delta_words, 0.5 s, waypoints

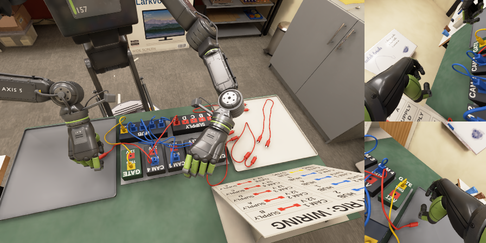R -233 535 211, 8 100 -6, 26 -8 -96, 14, tips 17 27 106, 18 67 108, 6 44 74, -10 40 66, -21 39 60. L 57 477 150, -12 84 -53, 60 49 63, 13, tips 17 -27 107, 17 -67 108, 6 -43 75, -10 -40 66, -21 -39 60. Base. Camera 625, 4 82 56, 100 -5 0

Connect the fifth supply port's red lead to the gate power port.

R left 31 down 22 away 48 tipnear 6 ccw 23 tipleft 23 open 1t500500500m500500500r500500500l499500500 L right 0 open 1t500500500i499500500m500500500r500500500l500500500 B500500500
